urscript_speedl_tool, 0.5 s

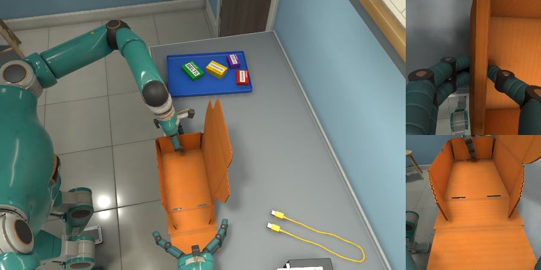R -20 940 326, -13 27 95, 99 -2 14, 126, tips 0 -95 132, 12 94 134, -12 94 134. L -62 964 618, 25 97 -6, 13 -9 -99, 18, tips 0 24 145, 12 -10 147, -12 -10 146. Base. Camera 991, 1 83 56, 100 -1 0

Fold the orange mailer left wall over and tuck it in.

speedl(in_tool([-0.014, 0.007, 0.030, 0.01, 0.03, 0.01]), a=5) # right
rq_move(0) # right
set_thumb([0.000, 0.010, 0.007]) # right
set_index([0.000, -0.008, 0.006]) # right
set_middle([0.000, -0.010, 0.006]) # right
speedl(in_tool([0.000, 0.000, 0.000, 0.00, 0.00, 0.00]), a=5) # left
rq_move(249) # left
set_thumb([0.000, 0.000, 0.000]) # left
set_index([0.000, 0.000, 0.000]) # left
set_middle([0.000, 0.000, 0.000]) # left
set_base([0.000, 0.000, 0.000])
